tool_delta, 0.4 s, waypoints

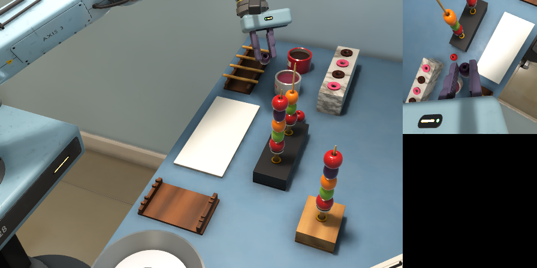R 99 566 859, 15 75 -64, -98 0 -22, 21. Camera 740, -4 68 73, 100 5 0

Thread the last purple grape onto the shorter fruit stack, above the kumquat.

R543500486512532490499
